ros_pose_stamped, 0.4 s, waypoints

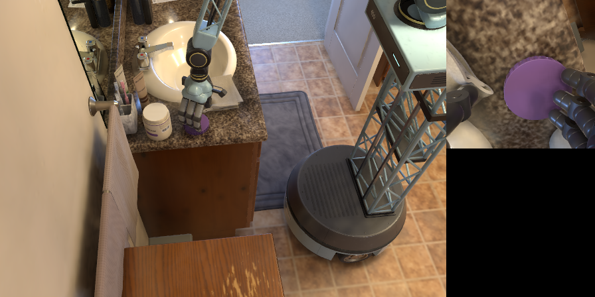R 732 -5 34, 6 7 -100, 52 85 9, 95, tips 0 -66 175, 30 58 178, 0 52 178, -30 51 178. Camera 739 998 1177, -6 -59 -81, -99 10 -1
pose: {position: {x: 0.7315, y: -0.0051, z: 0.0342}, orientation: {x: 0.273, y: 0.961, z: 0.043, w: 0.019}}
gripper: {position: 0.0953}
thumb: {thumb_x: 0.0000, thumb_y: -0.0663, thumb_z: 0.1752}
index: {index_x: 0.0303, index_y: 0.0583, index_z: 0.1784}
middle: {middle_x: 0.0000, middle_y: 0.0524, middle_z: 0.1780}
ring: {ring_x: -0.0303, ring_y: 0.0507, ring_z: 0.1782}

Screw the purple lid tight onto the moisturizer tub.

pose: {position: {x: 0.7283, y: -0.0083, z: 0.0259}, orientation: {x: 0.277, y: 0.961, z: 0.002, w: 0.004}}
gripper: {position: 0.1221}
thumb: {thumb_x: 0.0000, thumb_y: -0.0851, thumb_z: 0.1736}
index: {index_x: 0.0303, index_y: 0.0694, index_z: 0.1784}
middle: {middle_x: 0.0000, middle_y: 0.0649, middle_z: 0.1791}
ring: {ring_x: -0.0303, ring_y: 0.0680, ring_z: 0.1783}
